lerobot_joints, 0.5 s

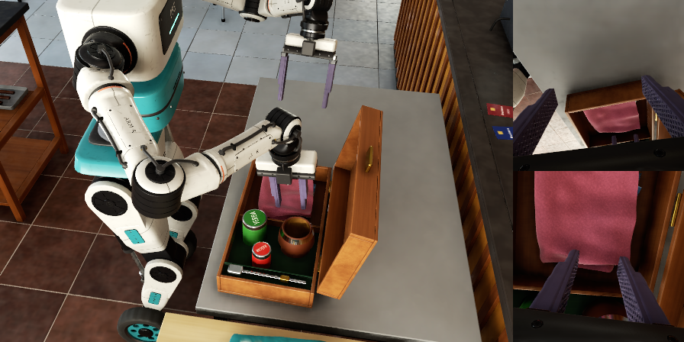R joints 71 57 -83 110 76 -76 -32, 452 -237 69, 11 11 -99, 99 -10 10, 50. L joints 59 26 -48 95 -102 100 137, 463 57 161, -7 -38 -92, 98 -18 0, 110. Torso joints 387. Base. Camera 451 -1074 973, -7 72 -69, 99 10 0
{"right_j1.pos": 71.0, "right_j2.pos": 57.1, "right_j3.pos": -82.7, "right_j4.pos": 109.7, "right_j5.pos": 76.2, "right_j6.pos": -76.2, "right_j7.pos": -31.9, "right_grip.pos": 39, "left_j1.pos": 58.5, "left_j2.pos": 25.5, "left_j3.pos": -48.0, "left_j4.pos": 95.5, "left_j5.pos": -101.6, "left_j6.pos": 100.3, "left_j7.pos": 137.5, "left_grip.pos": 86, "t1.pos": 387.3, "forward.pos": 0.0, "left.pos": 0.0, "turn_left.pos": 0.0}

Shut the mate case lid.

{"right_j1.pos": 80.5, "right_j2.pos": 60.2, "right_j3.pos": -77.6, "right_j4.pos": 116.1, "right_j5.pos": 85.5, "right_j6.pos": -87.4, "right_j7.pos": -19.5, "right_grip.pos": 48, "left_j1.pos": 58.7, "left_j2.pos": 25.5, "left_j3.pos": -48.0, "left_j4.pos": 95.5, "left_j5.pos": -101.6, "left_j6.pos": 100.4, "left_j7.pos": 137.6, "left_grip.pos": 86, "t1.pos": 386.2, "forward.pos": 0.0, "left.pos": 0.1, "turn_left.pos": 0.0}
